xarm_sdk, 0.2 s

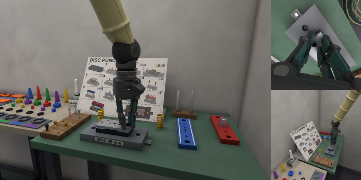R 539 -356 874, 0 0 -100, -38 93 0, 19. Base. Camera 21 -428 1114, 97 8 -24, 8 -100 0
arm.set_servo_cartesian([538.7, -355.8, 874.2, 179.8, 0.0, -157.7])
arm.set_gripper_position(143)
base.move(0.0, 0.0, 0.0)

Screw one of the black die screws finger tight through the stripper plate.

arm.set_servo_cartesian([539.5, -354.9, 871.0, 179.3, 0.2, -128.7])
